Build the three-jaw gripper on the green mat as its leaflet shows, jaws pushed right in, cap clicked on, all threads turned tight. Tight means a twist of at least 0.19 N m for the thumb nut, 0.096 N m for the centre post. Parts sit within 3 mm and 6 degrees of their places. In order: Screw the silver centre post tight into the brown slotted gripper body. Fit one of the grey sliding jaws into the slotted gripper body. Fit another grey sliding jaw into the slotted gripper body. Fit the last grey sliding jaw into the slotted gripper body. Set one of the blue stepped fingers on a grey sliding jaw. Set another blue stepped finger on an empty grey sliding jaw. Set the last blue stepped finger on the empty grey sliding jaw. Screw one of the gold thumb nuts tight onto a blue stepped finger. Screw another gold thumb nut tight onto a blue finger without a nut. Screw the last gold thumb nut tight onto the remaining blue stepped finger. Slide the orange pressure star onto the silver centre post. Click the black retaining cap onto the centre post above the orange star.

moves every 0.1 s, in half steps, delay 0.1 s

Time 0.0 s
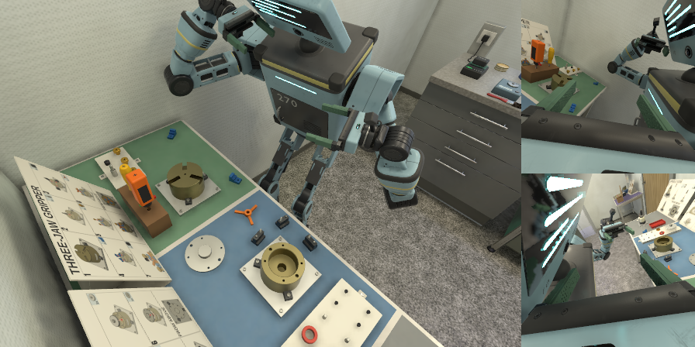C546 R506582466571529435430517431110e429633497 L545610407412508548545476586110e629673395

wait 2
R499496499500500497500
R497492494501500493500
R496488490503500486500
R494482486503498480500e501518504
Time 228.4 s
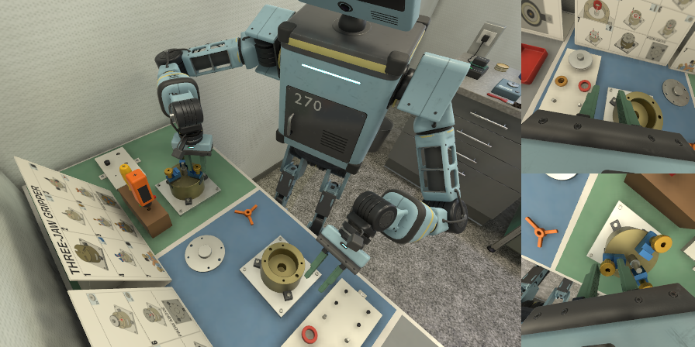C546 R458660406500600501400500502032e432610477 L540656310444565449433500574032e638652359

R500500500500546500481e500496500
R500500500500592500500
R500498500500612500500
R500500500500614500500
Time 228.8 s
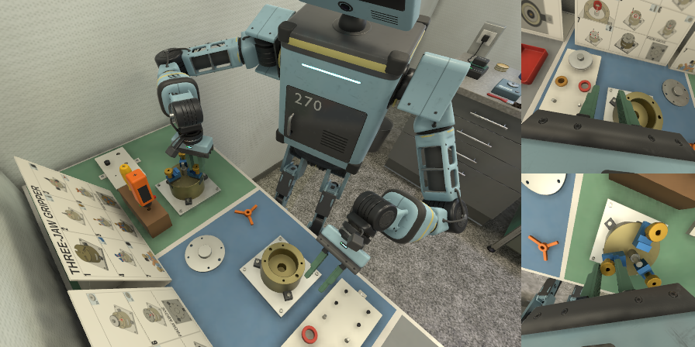C546 R458660406500600501406500534024e432610477 L540655310444564448433500574032e638651359

R499500498500612500500
R499500498500612500500
R499500498500612500500e500502500
R498500501500614500500
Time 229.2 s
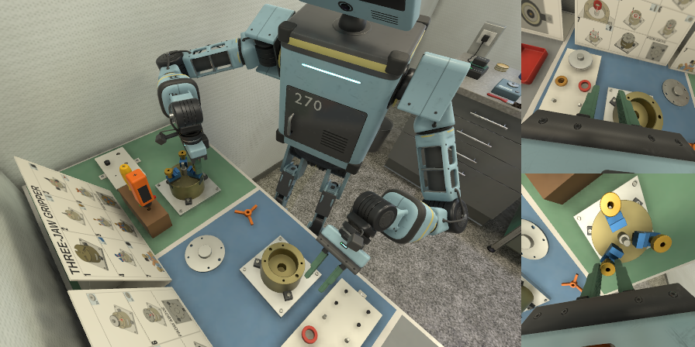C546 R458660406501600501462500593024e433612477 L540656310444565449433500574032e638651360

R498500501500612500500
R498500501501612502500
R498500501501614502500
R498500501500614500500
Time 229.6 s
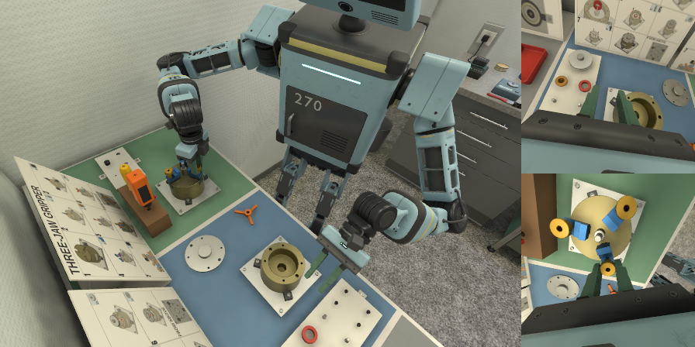C546 R458660405501600501543499590024e433613477 L540656310444565449433500574032e638651359

R498498501500614500500
R498498501503612500500e500502500
R500498503503612500500
R500498503500614500500
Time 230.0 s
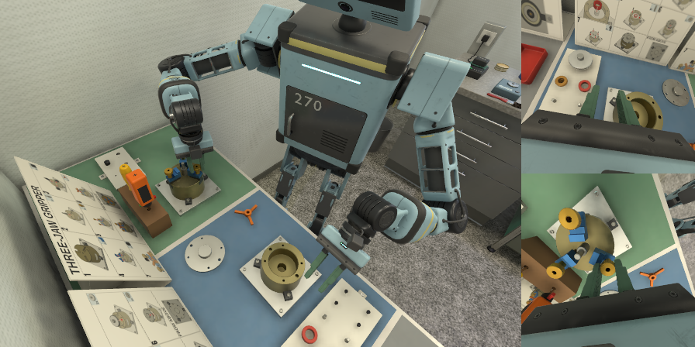C546 R458660405501600500596499528024e433615477 L540656310444565449433500574032e638651359

R500498503500612500500
R500498503502612499500
R501498502503612500500
R501498502503614500500
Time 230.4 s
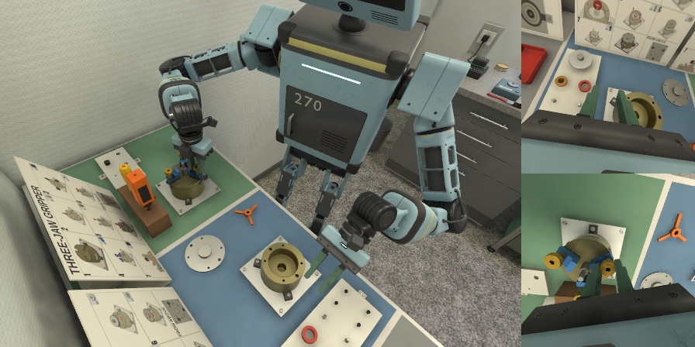C546 R458660405501600500585499447024e434617477 L540656310444565449433500574032e638651359

R501498502502612499500e502506499
R501498502502612499500
R501498502502614499500
R501498502503614500500
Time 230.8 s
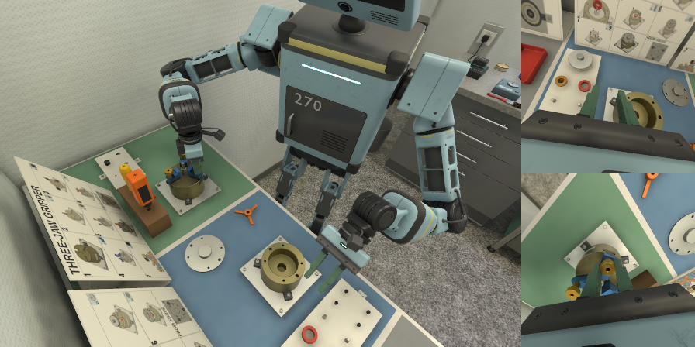C546 R458660405501600500518500402024e435619477 L540656310444565449433500574032e638652359

R501498502503614500500
R501498502500606500500
R501498502500566500500e500502500
hold
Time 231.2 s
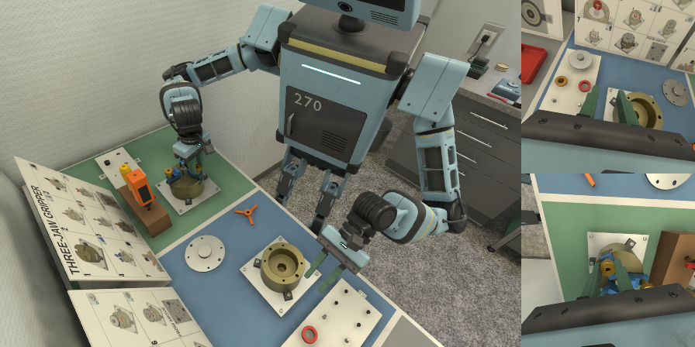C546 R458660405501600500440501420024e436623477 L540656310444565449433500574032e638651359

R501498502502504499500
hold
hold
R501498502500452500510
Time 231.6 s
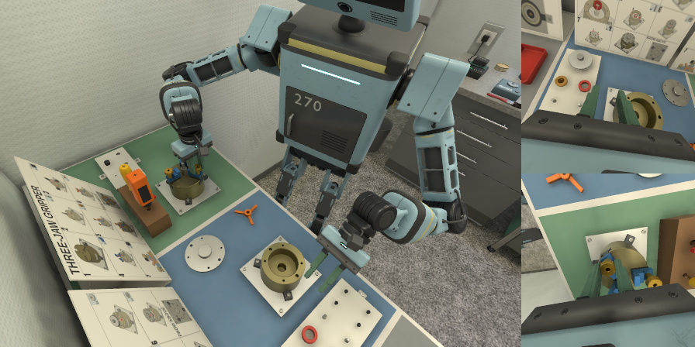C546 R458660405501600500432501427024e436622477 L540656310444565449433500574032e638652359

R500498500500406500508
R500500500500390500500
R500502500500390500500
R500500500498386501500
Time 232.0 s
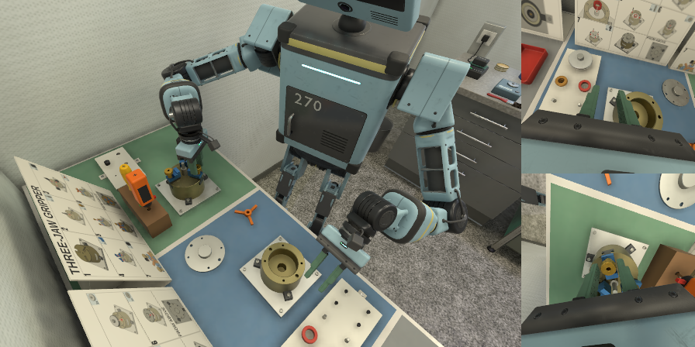C546 R458660406501600501479501402032e435621477 L540656310444565449433500574032e638652359

R500500500498386501500
R500500500500388500500
R500500500500388500500e494482499
R499498498500388500500
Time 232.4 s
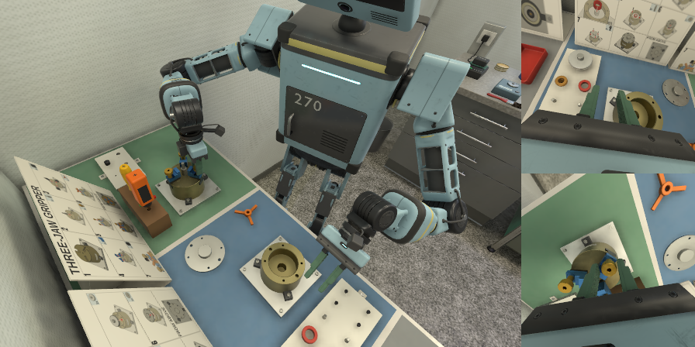C546 R458660406500600501559500419032e434619477 L540656310444565449433500574032e638652359

R500500500500386500500
R500500500500386500500
R498500501499388498500
R500500500499388498500
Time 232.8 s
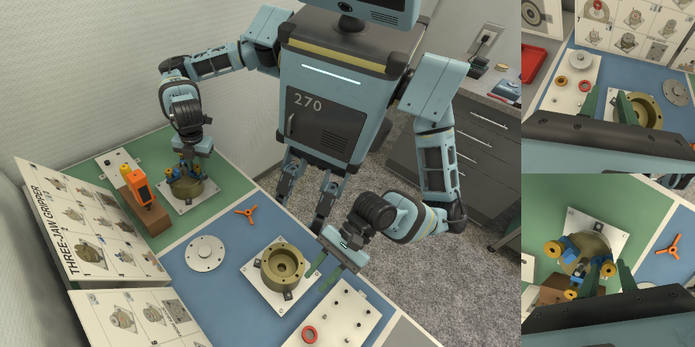C546 R458660406500600501600500490032e434616477 L540656310444565449433500574032e638652359

R500500500500386500500
R500498500498388501500
R500500500498388501500
R500500500500388500500
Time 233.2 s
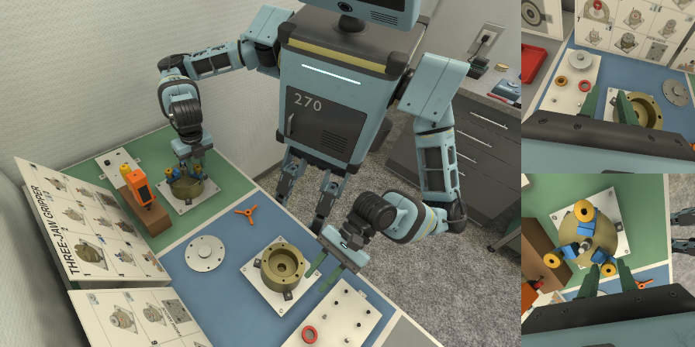C546 R458660406501600501574499567032e433614477 L540656310444565449433500574032e638652359

R500500500500388500500e497486500
R500500500500388500500
R499498498498386501500
R500500500499386498500
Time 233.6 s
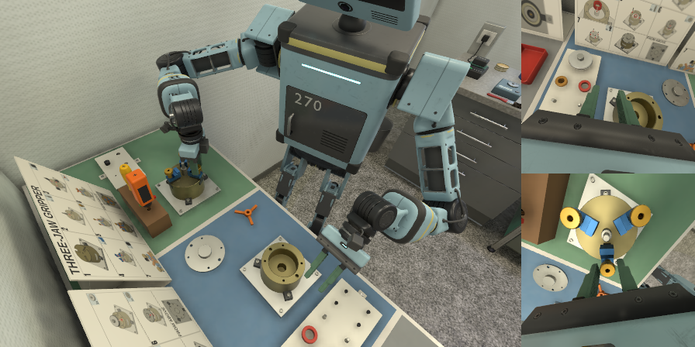C546 R458660406500600501500499600032e433612477 L540655310444564448433500574032e638651359

R500500500499386498500
R500500500500388500500
R500500500498388501500
R500500500498386501500
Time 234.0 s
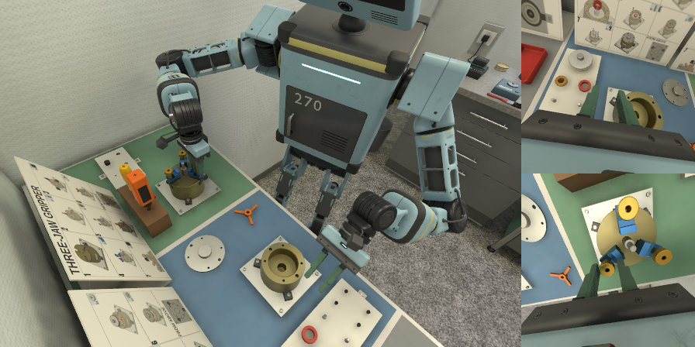C546 R458660406501600501426500567032e432611477 L540656310444565449433500574032e638651359

R498500501500396500500
R500500500500434500500
R500500500
hold
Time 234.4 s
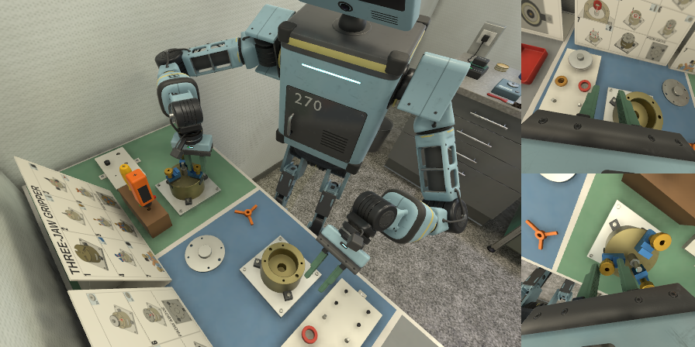C546 R458660406500600501400500503032e432610477 L540656310444565449433500574032e638651359

hold
R500500500500546500481e499496498
R500500500500592500500
R500500500500612500500
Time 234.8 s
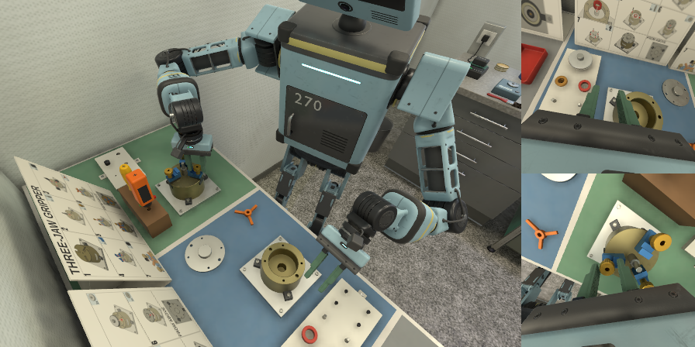C546 R458660406500600501401500514030e432610477 L540656310444565449433500574032e638651359

R500500500502614499500
R500500500502614499500
R500500500500614500500
R498500501501614502500e500502500
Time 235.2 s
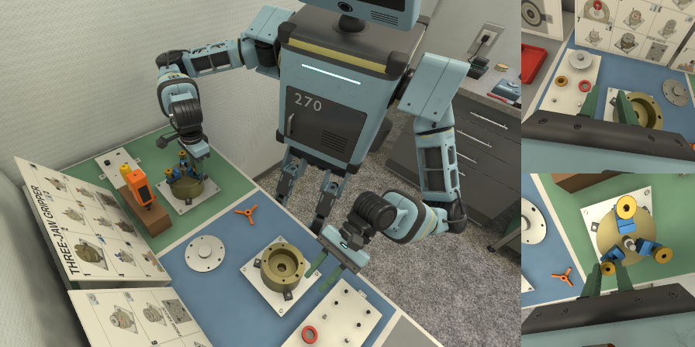C546 R458660406501600501444500583024e432611477 L540656310444565449433500574032e638652359

R498500501501612502500
R498500501500612500500
R498500501500612500500
R498500501503614500500
